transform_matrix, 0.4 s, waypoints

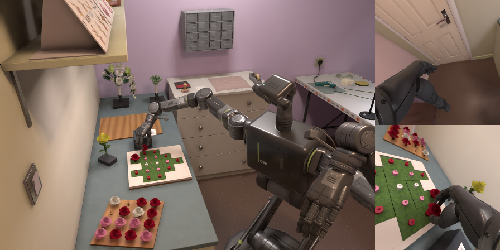R 285 -723 77, 14 2 -99, 97 18 14, 33, tips 16 22 124, 24 70 126, 7 71 125, -10 43 56, -22 42 51. L 453 329 421, 0 0 -100, -100 0 0, 96, tips 15 12 123, 21 -106 124, 4 -106 125, -13 -107 122, -28 -104 102. Base. Camera 1027 518 973, -58 -66 -48, -75 67 -3
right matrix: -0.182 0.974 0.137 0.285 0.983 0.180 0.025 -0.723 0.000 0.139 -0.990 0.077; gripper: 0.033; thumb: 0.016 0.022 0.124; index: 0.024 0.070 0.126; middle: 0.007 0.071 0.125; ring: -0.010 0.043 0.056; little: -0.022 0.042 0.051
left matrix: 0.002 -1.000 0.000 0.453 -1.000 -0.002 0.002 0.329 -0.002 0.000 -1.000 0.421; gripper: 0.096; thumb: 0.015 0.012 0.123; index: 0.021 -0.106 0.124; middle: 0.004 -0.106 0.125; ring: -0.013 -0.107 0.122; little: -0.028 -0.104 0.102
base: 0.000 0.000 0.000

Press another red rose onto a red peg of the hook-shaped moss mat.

right matrix: -0.182 0.974 0.137 0.287 0.983 0.181 0.025 -0.722 0.000 0.139 -0.990 0.073; gripper: 0.018; thumb: 0.018 0.038 0.120; index: 0.023 0.062 0.123; middle: 0.006 0.064 0.123; ring: -0.011 0.042 0.056; little: -0.021 0.041 0.052
left matrix: 0.001 -1.000 0.001 0.453 -1.000 -0.001 0.001 0.329 -0.001 -0.001 -1.000 0.421
